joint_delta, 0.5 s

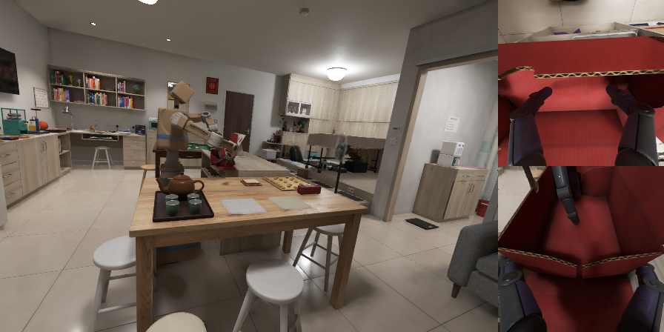R joints 67 38 -84 80 -41 25 133, 441 -96 21, 2 82 -57, 100 -3 0, 126, tips 0 -90 136, 0 86 138. L joints 105 -6 -120 89 -59 -3 94, 430 46 28, 28 -1 -96, 3 100 0, 86, tips 0 48 147, 0 -55 147. Torso joints 455. Base. Camera -91 -1855 386, 39 90 -19, 92 -38 9

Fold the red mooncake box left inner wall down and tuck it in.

R497497497497502500495500t500510506i500482508 L642591586599442605508489t500497499i500510500 B500500500
